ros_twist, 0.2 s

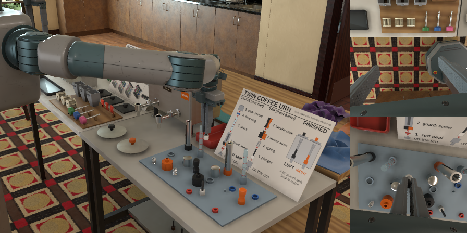R 600 -441 161, 1 0 -100, -15 -99 0, 7. L 420 471 431, 0 0 -100, 0 -100 0, 128. Base. Camera -402 -1267 790, 65 64 -41, 71 -71 1

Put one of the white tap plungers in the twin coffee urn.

right_twist: {linear: {x: 0.017, y: 0.163, z: 0.146}, angular: {x: 0.00, y: 0.00, z: 0.00}}
right_gripper: {position: 0.000}
left_twist: {linear: {x: 0.000, y: 0.000, z: 0.000}, angular: {x: 0.00, y: 0.00, z: 0.00}}
left_gripper: {position: 0.128}
cmd_vel: {linear: {x: 0.000, y: 0.000}, angular: {z: 0.00}}
